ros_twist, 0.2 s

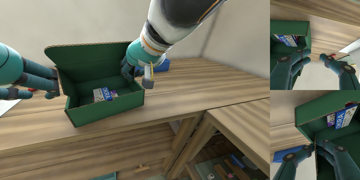R 462 -132 119, 69 3 -72, 16 97 19, 0, tips 0 -6 145, 12 8 146, -12 8 145. L 409 102 139, 66 2 -75, -4 100 -1, 21, tips 0 20 145, 12 -18 147, -12 -18 146. Base. Head -21 34. Camera 190 -32 250, 77 -30 -56, -36 -93 0

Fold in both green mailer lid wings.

right_twist: {linear: {x: 0.000, y: 0.000, z: 0.000}, angular: {x: 0.00, y: 0.00, z: 0.00}}
right_gripper: {position: 0.000}
right_thumb: {thumb_x: 0.000, thumb_y: 0.000, thumb_z: 0.000}
right_index: {index_x: 0.000, index_y: 0.000, index_z: 0.000}
right_middle: {middle_x: 0.000, middle_y: 0.000, middle_z: 0.000}
left_twist: {linear: {x: 0.006, y: 0.025, z: 0.100}, angular: {x: 0.19, y: 0.31, z: -0.56}}
left_gripper: {position: 0.009}
left_thumb: {thumb_x: 0.000, thumb_y: 0.000, thumb_z: 0.000}
left_index: {index_x: 0.000, index_y: 0.000, index_z: 0.000}
left_middle: {middle_x: 0.000, middle_y: 0.000, middle_z: 0.000}
cmd_vel: {linear: {x: 0.000, y: 0.000}, angular: {z: 0.00}}
head: {pan: 0.00, tilt: 0.00}
